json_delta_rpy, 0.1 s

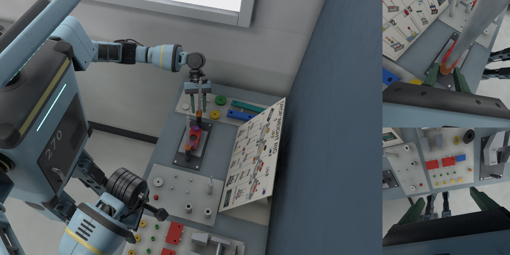R 388 -192 312, 0 0 -100, 0 -100 0, 110. L 446 382 118, 20 -64 -74, -95 -30 0, 36. Base. Camera 593 -460 1182, -12 57 -81, 98 22 1

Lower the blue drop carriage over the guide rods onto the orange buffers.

{"left": {"position": {"x": -1.7, "y": 7.9, "z": 7.4}, "rotation": {"roll": 0.3, "pitch": 0.1, "yaw": -0.5}}}
